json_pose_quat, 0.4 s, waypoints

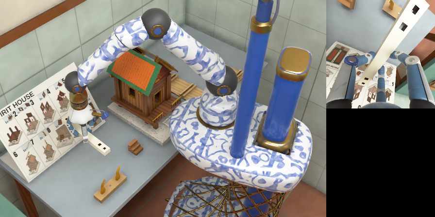R 484 268 207, 2 1 -100, 33 94 2, 37, tips 0 -22 148, 23 16 148, -24 16 148. Base. Camera -195 1132 1408, 27 -65 -71, -92 -39 0
{"arm": {"position": [0.484, 0.268, 0.207], "rotation": [0.007, 0.166, 0.986, 0.008], "gripper": 0.037, "thumb": [0.000, -0.022, 0.148], "index": [0.023, 0.016, 0.148], "middle": [-0.024, 0.016, 0.148]}, "base": [0.000, 0.000, 0.000]}

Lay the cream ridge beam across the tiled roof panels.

{"arm": {"position": [0.455, 0.150, 0.297], "rotation": [0.003, 0.162, 0.987, 0.006], "gripper": 0.022, "thumb": [0.000, 0.000, 0.137], "index": [0.016, 0.001, 0.143], "middle": [-0.016, 0.000, 0.143]}}
